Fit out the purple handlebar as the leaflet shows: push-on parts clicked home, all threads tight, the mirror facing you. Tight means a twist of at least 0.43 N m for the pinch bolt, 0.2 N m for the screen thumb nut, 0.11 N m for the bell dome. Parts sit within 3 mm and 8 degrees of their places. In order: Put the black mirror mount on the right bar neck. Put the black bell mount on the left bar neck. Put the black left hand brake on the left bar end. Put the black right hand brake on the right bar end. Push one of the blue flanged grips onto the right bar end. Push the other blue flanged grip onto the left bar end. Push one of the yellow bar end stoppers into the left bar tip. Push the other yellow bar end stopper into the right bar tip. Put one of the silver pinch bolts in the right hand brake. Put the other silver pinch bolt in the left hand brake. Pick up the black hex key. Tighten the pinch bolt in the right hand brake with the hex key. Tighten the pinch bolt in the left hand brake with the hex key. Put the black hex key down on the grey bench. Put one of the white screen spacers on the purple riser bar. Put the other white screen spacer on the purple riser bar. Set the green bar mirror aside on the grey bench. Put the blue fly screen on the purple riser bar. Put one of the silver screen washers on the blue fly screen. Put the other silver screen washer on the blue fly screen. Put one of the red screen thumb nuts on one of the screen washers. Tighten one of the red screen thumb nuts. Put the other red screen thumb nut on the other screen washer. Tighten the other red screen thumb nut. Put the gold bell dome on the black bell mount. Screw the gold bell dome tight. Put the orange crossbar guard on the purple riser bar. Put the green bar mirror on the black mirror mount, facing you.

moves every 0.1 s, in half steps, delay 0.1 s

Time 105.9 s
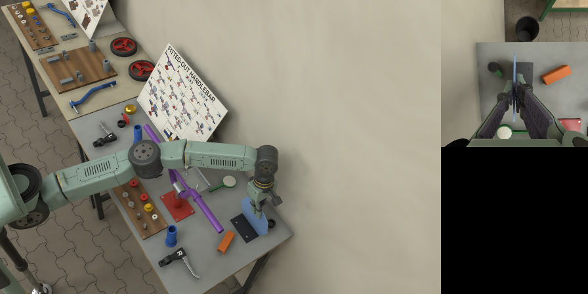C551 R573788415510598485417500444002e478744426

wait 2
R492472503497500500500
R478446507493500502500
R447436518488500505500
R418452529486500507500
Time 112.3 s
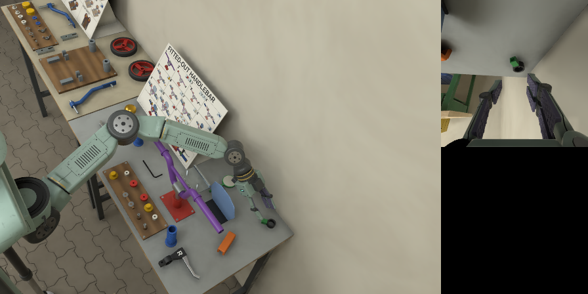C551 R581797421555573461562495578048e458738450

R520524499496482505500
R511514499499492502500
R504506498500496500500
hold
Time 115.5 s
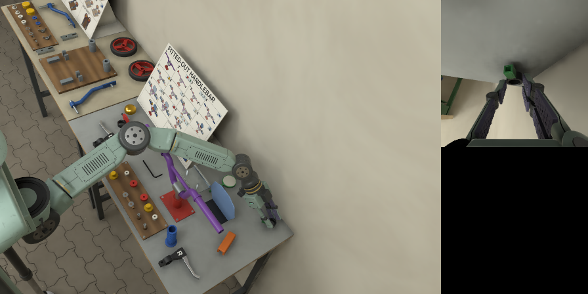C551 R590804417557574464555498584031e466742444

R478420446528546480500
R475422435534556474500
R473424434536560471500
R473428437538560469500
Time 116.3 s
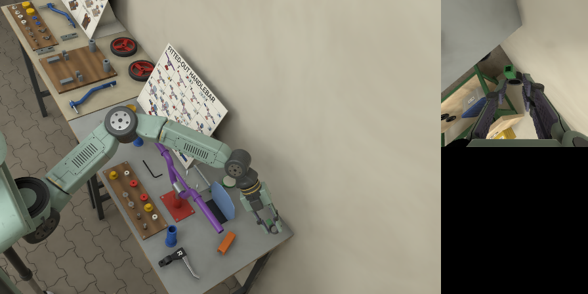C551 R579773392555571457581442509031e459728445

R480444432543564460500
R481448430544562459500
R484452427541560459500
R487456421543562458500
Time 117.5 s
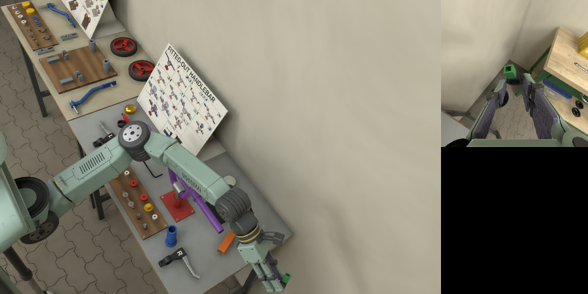C551 R573750340557566450451479416031e472729432

R511520411540548461500
R506516444525530474500
R502506480
hold
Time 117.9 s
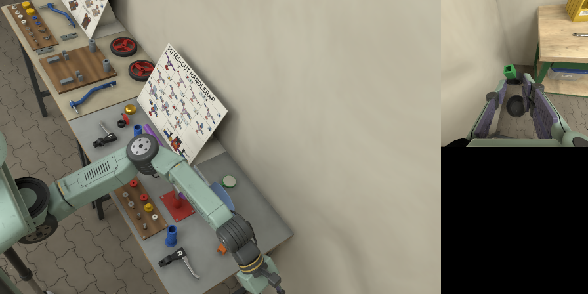C551 R574754324558565450428512432031e479730421

R500500503500500500500
hold
hold
B500503500
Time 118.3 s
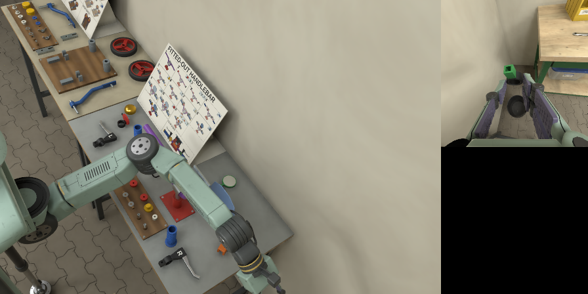C551 R574753325558564450428512432031e479730421

B500508500
B500515500
B500521500
B500526500
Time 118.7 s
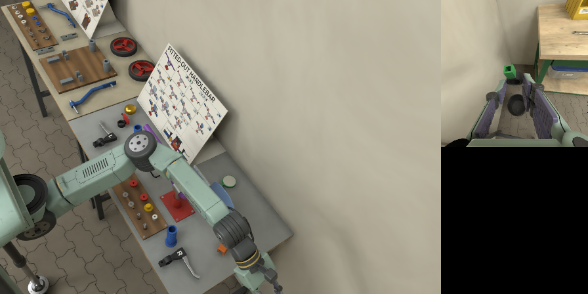C551 R572754328558565450428512432031e477730424

B500529500
B499533500
B499537500
B500541500
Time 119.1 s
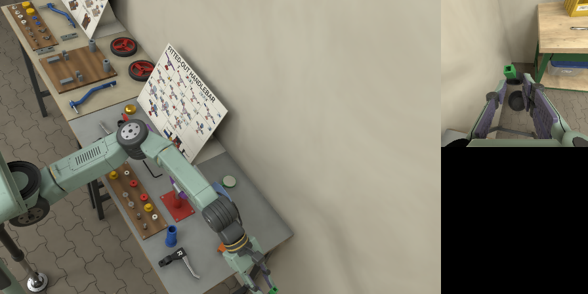C551 R566753337558564450428512432031e470730434

B500541500
B500543500
B500542500
B500541500
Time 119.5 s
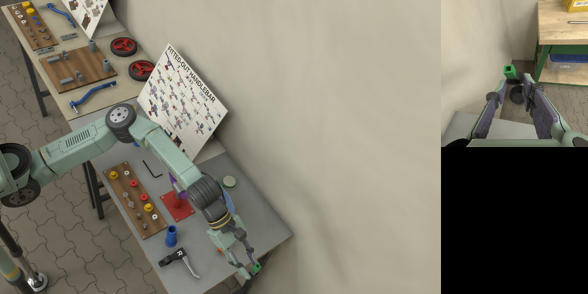C551 R555754352558564450428512432031e460730448

B499539500
B499538499
B500535499
B500531500
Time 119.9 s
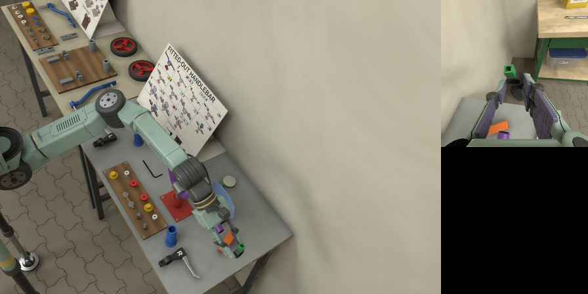C551 R544753367558564450427512432031e450730462

B500526500
B500522500
B500517500
B500510500
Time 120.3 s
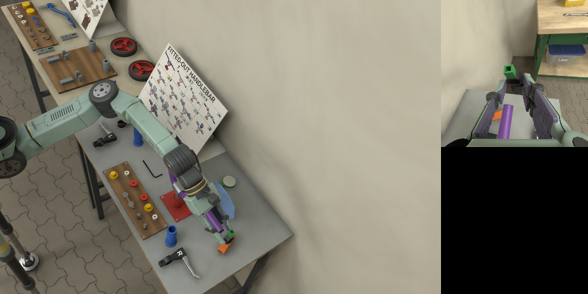C551 R538753376558564450428512432031e443730472

hold
hold
hold
hold
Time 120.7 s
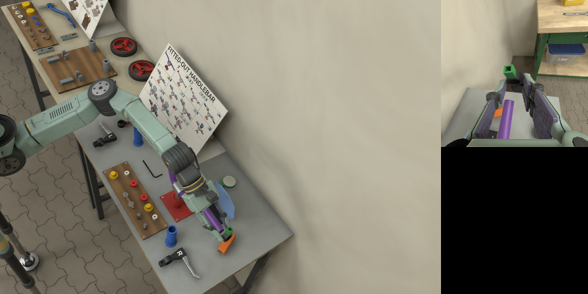C551 R537753377558564450427512432031e442730474

hold
R509530508512514489500
R515556516522526482500
R507554519517520483500
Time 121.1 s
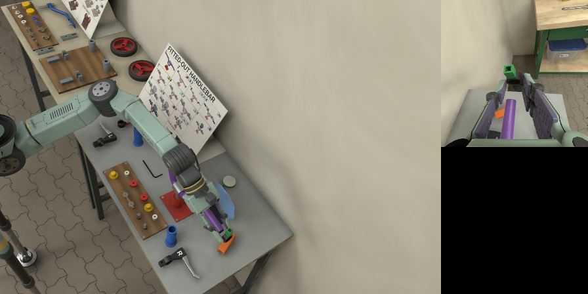C551 R538757378557565450424519438031e442731474

R494532519508510491500
R490516515
R494510510
R499506504502500501500
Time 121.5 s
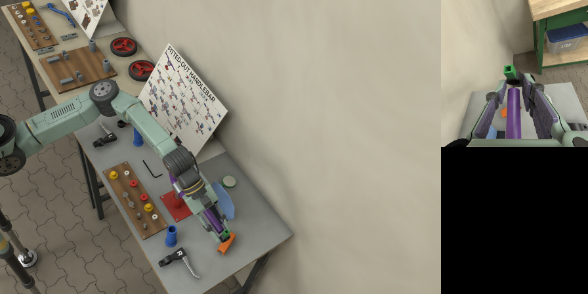C551 R537764382558564449421527445031e441736479

hold
hold
hold
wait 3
R497498503
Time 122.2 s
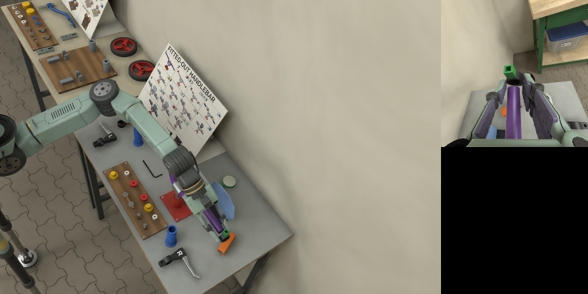C551 R537764382557565450421527445031e441736479

R496498507500498497500
R494498513
R491500516
R491500516
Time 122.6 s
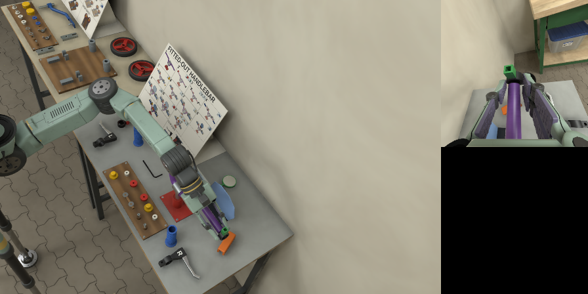C551 R537764383559564450422528445031e440735480

R492500509
R495500506
hold
hold
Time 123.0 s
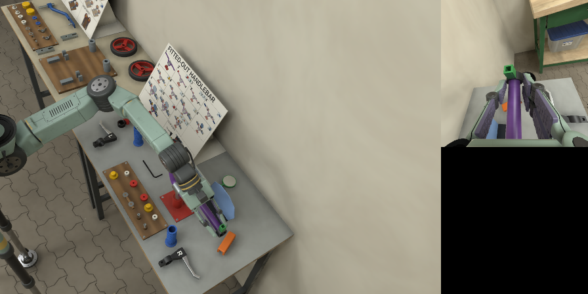C551 R535764386559564450422528444031e438735483

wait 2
R486500522
R469500544
R461498556
R462500555
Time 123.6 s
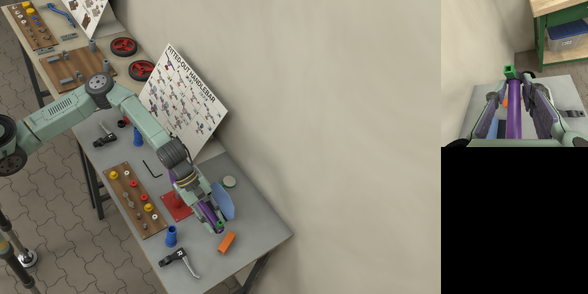C551 R533764389559564450422528444031e435735487

R464500553
R462500555
R462500555
R465500552
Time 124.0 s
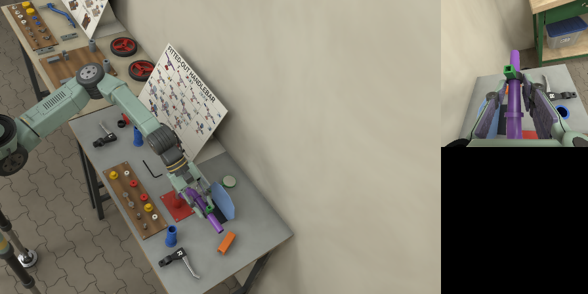C551 R524764402559564450422528444031e426736498

R474500538
R483500522
R487498518502500501500
R486496519503500503500
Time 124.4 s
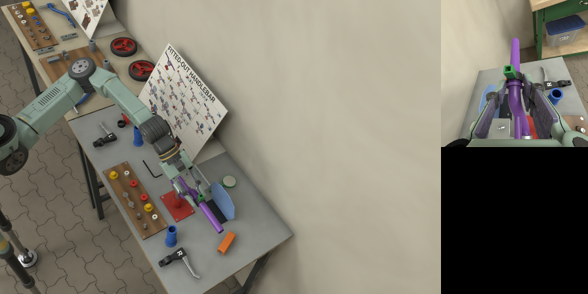C551 R518764410559564450422528444031e418737504

R484494521
R480492523505498504500
hold
R485492517
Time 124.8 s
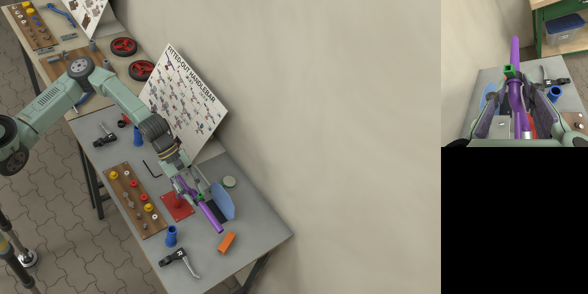C551 R517764412558565451422529445031e417736505

R487494515
hold
R488494514500498500500
R496498505498498499500
R502500494497500497500
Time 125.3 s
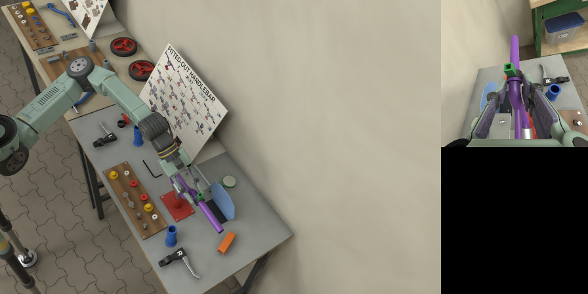C551 R517764412557565451421528445029e417737505

R504502493497500497500
hold
hold
R504500495498498499513
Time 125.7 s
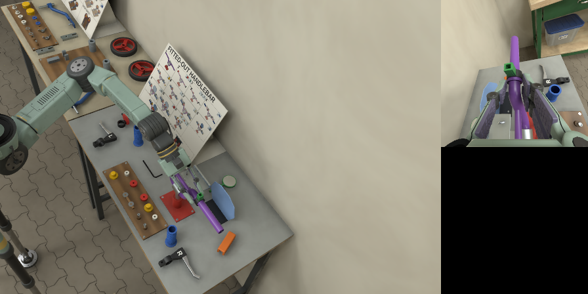C551 R517764412558564450421528445029e417737505

hold
hold
R501502498
R499500502
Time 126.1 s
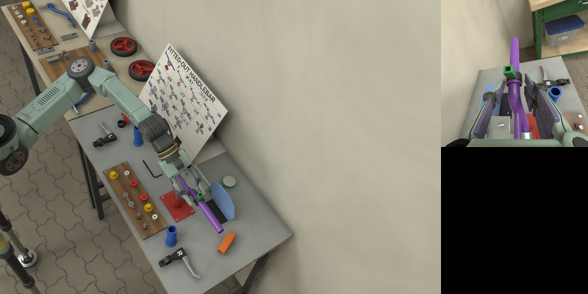C551 R517764411558564450422528445039e418737505

R492490509
R483480517
R477476520
R478476518
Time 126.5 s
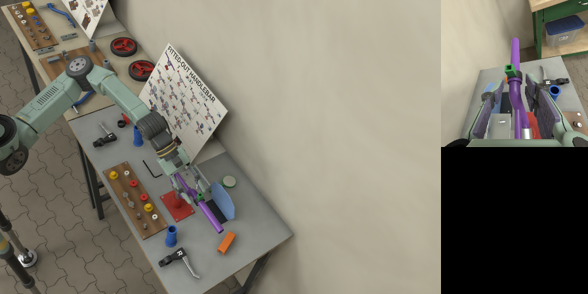C551 R515762413559563450422529445042e415737506

R488486511
hold
hold
hold
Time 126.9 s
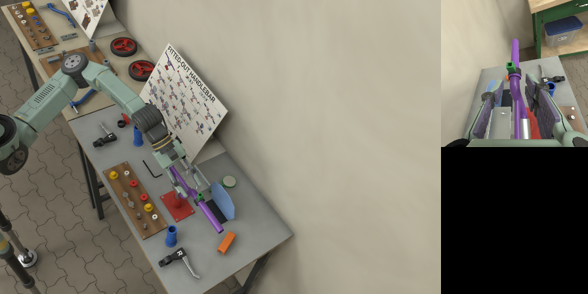C551 R513759415559563450422529444042e412736508

hold
R474498514503500505480
R447498530506500508500
R422496546511498512500
R407496557514498518500
